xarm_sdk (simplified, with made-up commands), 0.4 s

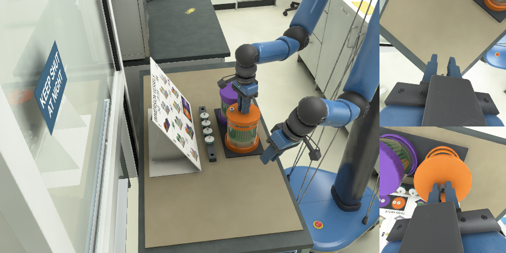R 500 137 179, 0 0 -100, -38 93 0, 15. L 488 436 219, 38 -20 -90, -84 -48 -24, 25. Base. Camera 765 1216 1026, -4 -77 -64, -99 10 -5
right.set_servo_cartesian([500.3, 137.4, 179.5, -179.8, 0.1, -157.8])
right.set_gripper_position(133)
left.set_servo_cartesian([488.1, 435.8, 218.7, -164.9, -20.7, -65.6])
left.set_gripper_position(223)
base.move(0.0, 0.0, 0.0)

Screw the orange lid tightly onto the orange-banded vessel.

right.set_servo_cartesian([500.6, 137.2, 171.5, -179.9, 0.1, -158.3])
right.set_gripper_position(0)
left.set_servo_cartesian([488.2, 435.8, 218.7, -164.9, -20.7, -65.6])
base.move(0.0, -0.1, 0.0)
